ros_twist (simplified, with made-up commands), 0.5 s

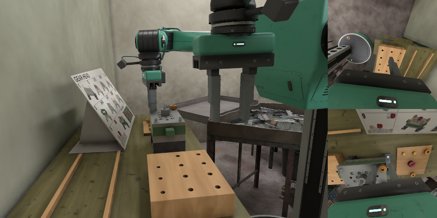R 539 -68 971, 0 0 -100, 4 -100 0, 33. L 456 329 1044, 0 0 -100, 100 -7 0, 39. Camera 617 655 1141, -15 -96 -24, -99 17 -4

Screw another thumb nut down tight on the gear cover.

right_twist: {linear: {x: -0.001, y: 0.001, z: 0.001}, angular: {x: 0.00, y: 0.00, z: 0.91}}
right_gripper: {position: 0.000}
left_twist: {linear: {x: 0.000, y: 0.000, z: 0.000}, angular: {x: 0.00, y: 0.00, z: 0.00}}
left_gripper: {position: 0.039}
